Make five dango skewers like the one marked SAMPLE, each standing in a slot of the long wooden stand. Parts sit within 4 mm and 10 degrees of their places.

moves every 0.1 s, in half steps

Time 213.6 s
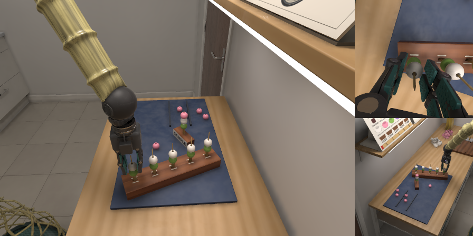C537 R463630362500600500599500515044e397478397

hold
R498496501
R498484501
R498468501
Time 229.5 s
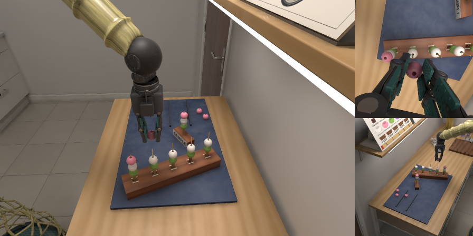C537 R480602368500600501600500507025e387478406

R497508488
R498506496
hold
hold
hold
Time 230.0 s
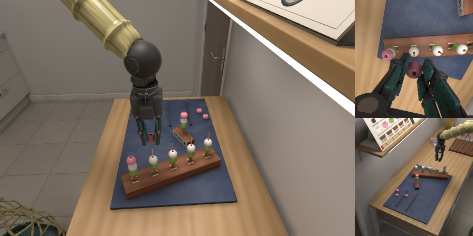C537 R480603367500600501600500506025e388478406

R498506505497500499500
R497516508496500500500
R496526511493500499500
R497534508490500498500
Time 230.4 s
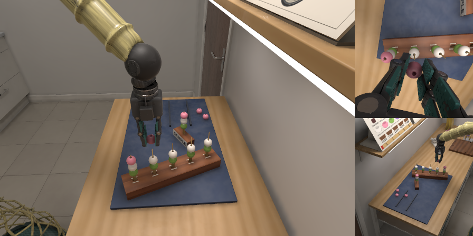C537 R479607369500600498600500506025e389480409

R498532505492500497500
R499528503
R498524501
R499524498
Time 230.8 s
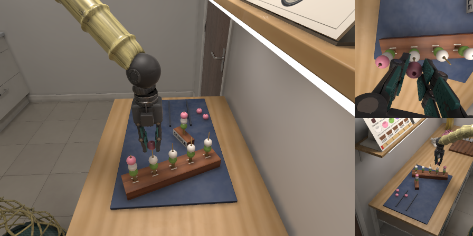C537 R479613370501600494600499507025e391483412

R499530498
R498538501
R498534501
R499524498
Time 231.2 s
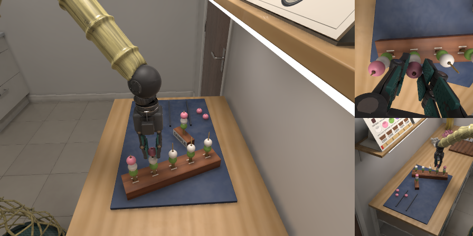C537 R479621370501600494600499506025e396484412

R499510498
hold
hold
R498500501500500500518
